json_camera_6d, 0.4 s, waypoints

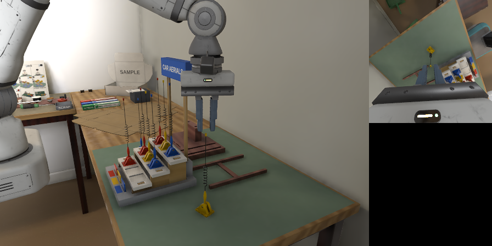R 49 5 586, 2 94 33, -100 2 -1, 17. Base. Camera 431, -1 -95 -33
{"arm": {"position": [0.049, 0.005, 0.586], "rotation": [0.011, 0.327, -0.945, -1.000, 0.019, -0.005], "gripper": 0.017}, "base": [0.000, 0.000, 0.000]}

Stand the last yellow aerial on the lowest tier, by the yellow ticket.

{"arm": {"position": [0.049, 0.027, 0.593], "rotation": [0.011, 0.327, -0.945, -1.000, 0.018, -0.006], "gripper": 0.017}, "base": [0.000, 0.000, 0.000]}
